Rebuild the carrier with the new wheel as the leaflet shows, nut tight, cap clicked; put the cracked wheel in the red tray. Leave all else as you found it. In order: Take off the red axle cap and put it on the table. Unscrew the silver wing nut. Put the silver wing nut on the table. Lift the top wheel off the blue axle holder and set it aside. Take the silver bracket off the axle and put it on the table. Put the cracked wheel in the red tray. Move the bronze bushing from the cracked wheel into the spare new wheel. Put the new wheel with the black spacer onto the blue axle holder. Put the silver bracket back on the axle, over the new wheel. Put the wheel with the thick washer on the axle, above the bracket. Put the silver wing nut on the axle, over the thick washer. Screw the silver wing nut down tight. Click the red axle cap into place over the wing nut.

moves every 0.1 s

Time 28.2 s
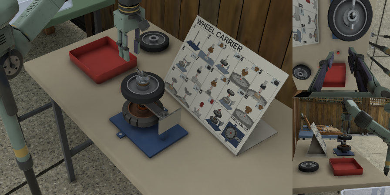C542 R489668499500600500422500438039e431638563

R516476464
R517489462
R516499465
R512504473
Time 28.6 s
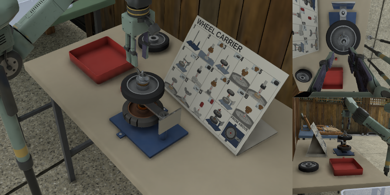C542 R496663483500600500422500438039e441633549

R509508481
R507510486
R505509490
hold
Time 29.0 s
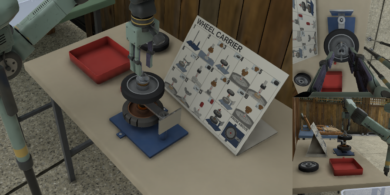C542 R498667477500600500422500438039e445633545

hold
hold
R500508500
R500516500
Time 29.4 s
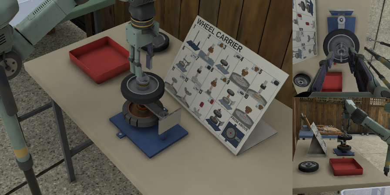C542 R498669477500600500422500438039e445634545

R500518501
R500516500
R500510500
hold
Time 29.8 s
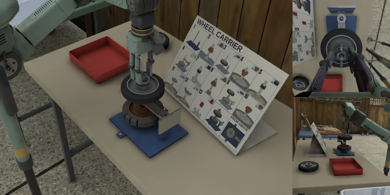C542 R498675478500600500422500438039e445637547

hold
R500500500500500500461
hold
hold
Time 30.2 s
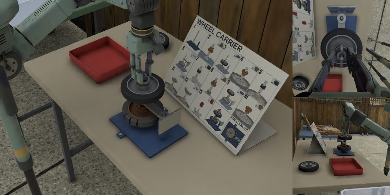C542 R498675478500600500422500438027e445637547

hold
hold
hold
hold
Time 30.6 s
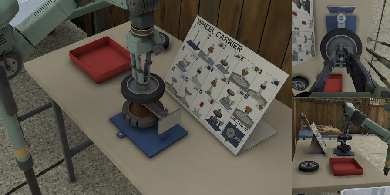C542 R498675477500600500422500438023e445637547

hold
hold
hold
R501499500500493500500
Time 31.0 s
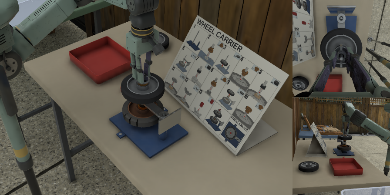C542 R498675477500600500422500437023e445637547

R501499500500484500500
R501499500500472500500e499497500
R501500500500463500500e501502501
R501500500500459500500
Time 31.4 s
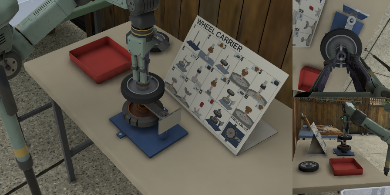C542 R498675477500600500457500410023e445636547

R501500500500460500500e501503500
R501500501500469500500e503507502
R501500501500479500537
R501500501500489500500
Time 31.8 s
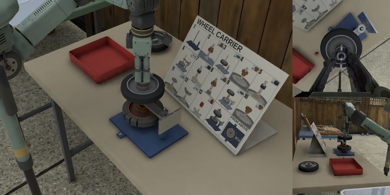C542 R498675477500600500496500400026e445636547

hold
hold
hold
hold
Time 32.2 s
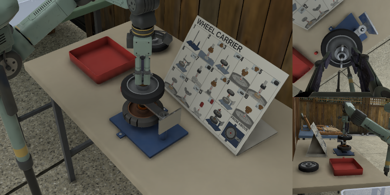C542 R498675478500600500497500400058e445636547

hold
hold
R500499499
R500498494
R498497490
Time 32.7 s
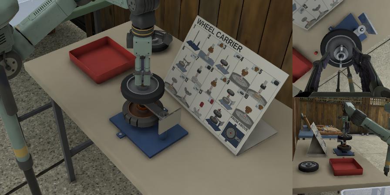C542 R498674477500600500497500400060e446636546

R492498490
R485499491
R484500487
R489500482
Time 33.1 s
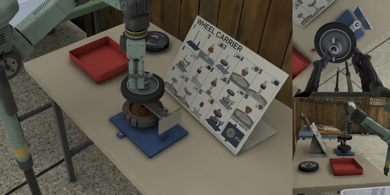C542 R493674472500600500497500400060e445634545

R498500479500500500500
R507500479e515507483
R516500484e520516483
R524500491e516513485
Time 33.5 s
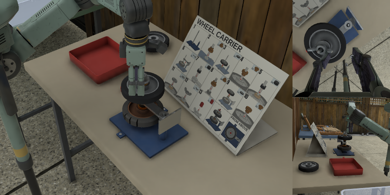C542 R495674464499600500497500400060e451637538

R524501502e508507491
R520501511
R513500518
R504500522
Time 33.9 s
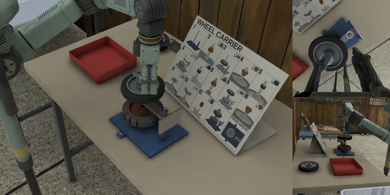C542 R503674467499600500497500400059e453639537

R493500521
R485500517
R476500508
R474500498
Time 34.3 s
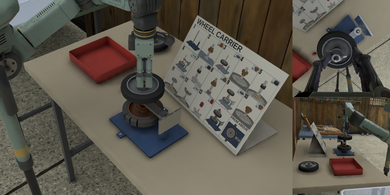C542 R498674474500600500497500400060e448639545

R479500489
R486500483
R496499478
R506500479
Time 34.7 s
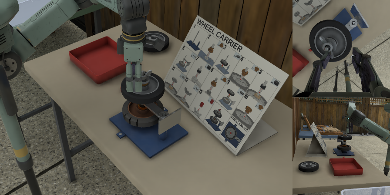C542 R492674468500600500497500400060e449637543

R515500483
R523500491
R525501502
R522500510
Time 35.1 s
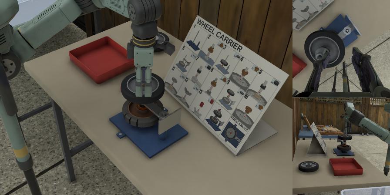C542 R500674464499600500497500400060e453638536

R513500517
R505500522
R494501521
R485501518e490503521
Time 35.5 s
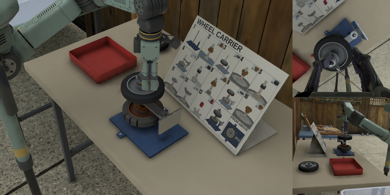C542 R503674471500600499497500400059e451638540

R477500509
R474500499
R479500490
R485500483
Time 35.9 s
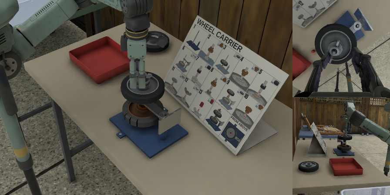C542 R494674472501600500497500400060e447638546

R495499478
R505499478
R515500483
R522500490
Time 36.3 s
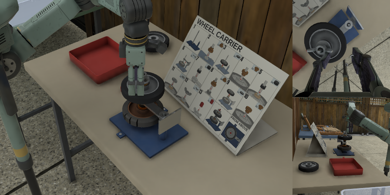C542 R495674464500600500497500400060e451637538

R524501501
R522501510
R514500518
R506500522
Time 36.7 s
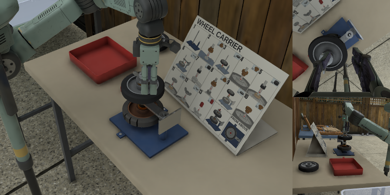C542 R503674467499600500497500400059e453638537

R495501521
R486501518
R478500510
R474499500
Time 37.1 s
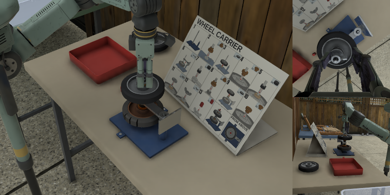C542 R499674474500600500497500400060e448638544

R478499490
R485500483e503499494
R495500479
R504500478
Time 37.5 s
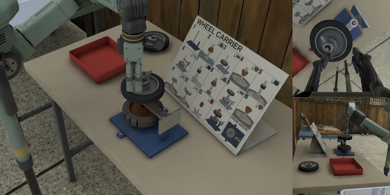C542 R492674468500600500497500400060e448637543

R514500482
R522500489
R525500500
R522500509
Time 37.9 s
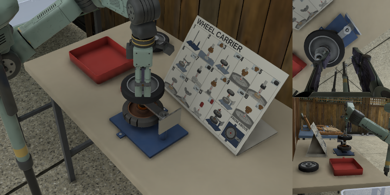C542 R500674463499600500497500400060e452637536

R515500517
R507501522
R496501522
R486501518
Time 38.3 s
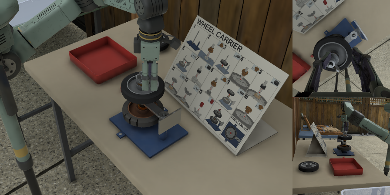C542 R503674471500600500497500400059e451638540

R478500510
R475500501
R479500493
R485500489
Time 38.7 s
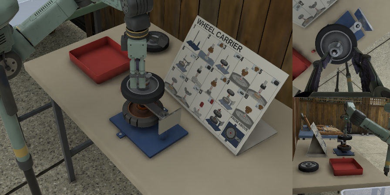C542 R494674473501600500497500400060e447637546

R493500492
hold
R500500500
hold
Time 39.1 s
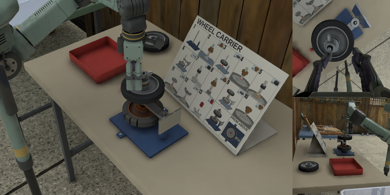C542 R492674471500600500497500400060e447636545

R500500501
R504500506
R508500511
R509499512
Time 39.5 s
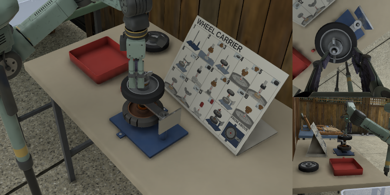C542 R494674474500600500497500400060e446637546

R509498510500501500478
R510498509500502500500e502505502
R509499508500502500500
R505499505
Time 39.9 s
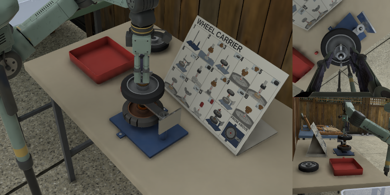C542 R498673477500600499494499400042e447639547

hold
R500500500
R500500500500500500462
R500500500
hold
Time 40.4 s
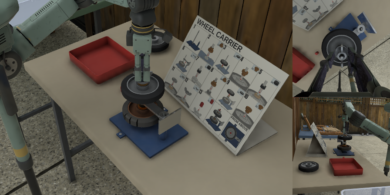C542 R498673478500600500494500400034e447639547

hold
hold
hold
hold
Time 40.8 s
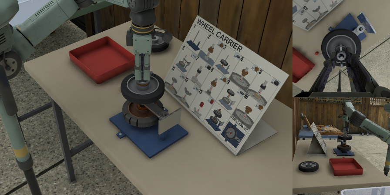C542 R498673477500600499494499400023e447639547

hold
hold
R500498500
R500497500
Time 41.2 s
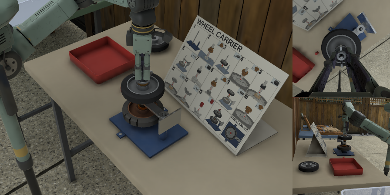C542 R498673477500600499494499400022e447638547

R500497500
hold
hold
hold
hold
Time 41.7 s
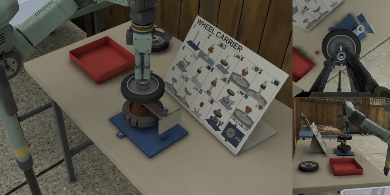C542 R498672477500600500494500400022e447638546

R500494500
R500487501
R499478503
R499473508
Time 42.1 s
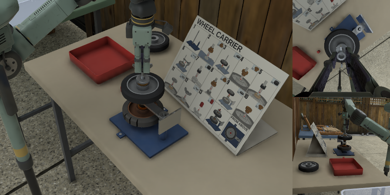C542 R498665478500600499494499400022e446636545

R500481521
R500495534
R500504536
R500509531
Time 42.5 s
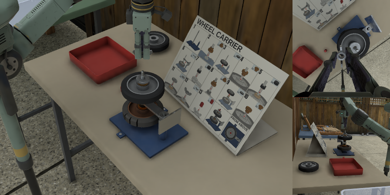C542 R498663492500600499494499400022e441635552

R500516530
R500524533
R500533536e487523526
R500539535e486527527
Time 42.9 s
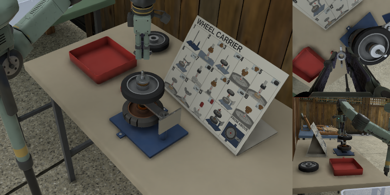C542 R498675506500600499494499400022e436642562

R500544529e487527524
R500548524e485518520
R500551520e484511516
R500549518
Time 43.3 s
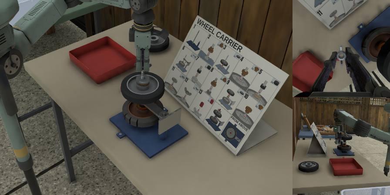C542 R498697517499600500494500400022e430651571

R499551518
R500551517
R500546512
R500541507
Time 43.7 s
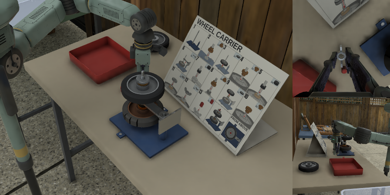C542 R498718523499600499494499400022e426661576

R499530503
R500517501
R500507500
hold
hold
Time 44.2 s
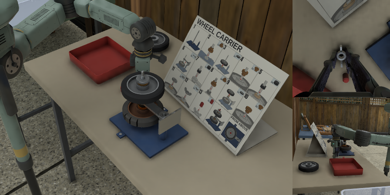C542 R498725523500600499494499400022e426665577

R500502500500500500515
hold
hold
hold
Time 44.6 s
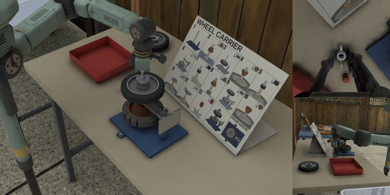C542 R498725523500600500494500400036e426665577

hold
hold
R500497499
R500489499
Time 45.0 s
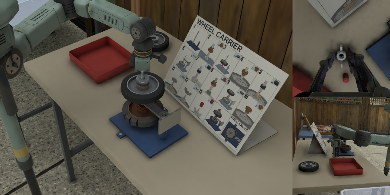C542 R498724523500600499494499400037e426665577

R500474499
R500458497
R500451492500500500515
R500447487
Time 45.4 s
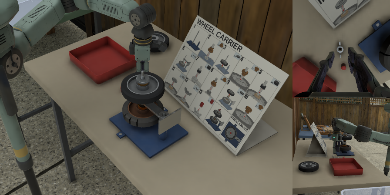C542 R498708522500600499494499400038e426657575

R500446485
R500447484e509476485
R500449481
R501451477
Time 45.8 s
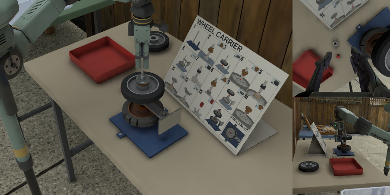C542 R498685514500600499494499400053e429646569

R501453471
R500459464
R500468458
R501477452
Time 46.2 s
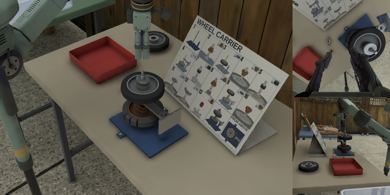C542 R498667499500600499494499400053e436635557

R501487455
R500496462
R500506472
R501516477
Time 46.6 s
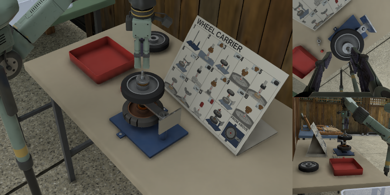C542 R498665482500600500495500400053e442631547

R501522483
R500522492
R499516497
R500507500
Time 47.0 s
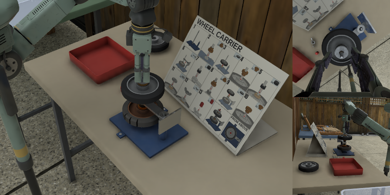C542 R498673478500600500494500400053e444634546

hold
R500500500
hold
hold
R500505500
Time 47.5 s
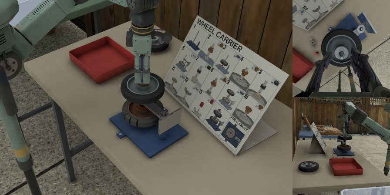C542 R498674477500600499494499400053e444634547

R500511500
R500516500e504510504
R500519500
R500517499
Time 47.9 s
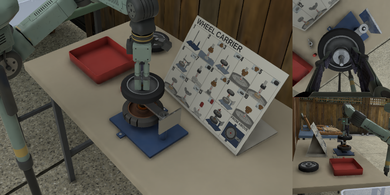C542 R498681477500600500494500400053e445638548

R500513500
R500507500
hold
hold
R500499500500500500460
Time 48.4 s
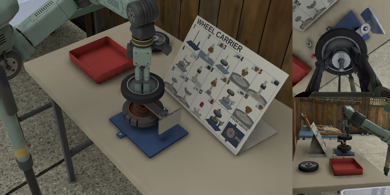C542 R498684477500600499494499400053e446639549

R500500500500500500460
R499500500500501500460
R500500500500500500460
R500500500500500500490
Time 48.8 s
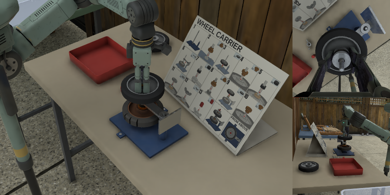C542 R498684477500600499494499400043e446639549

R500500500500500500490
R500500500500500500490
hold
hold
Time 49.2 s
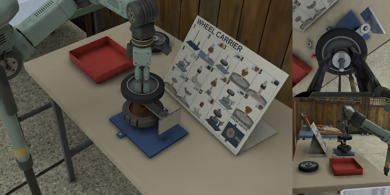C542 R498684477500600499494499400042e446639549

hold
R500494500
R500487500
R500473499
R499461499
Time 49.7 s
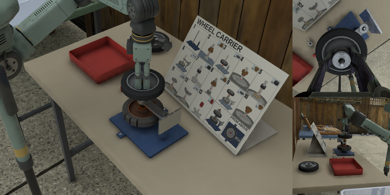C542 R498678477500600499494499400042e445637548

R499455500
R500456501
R500459506
R498467515
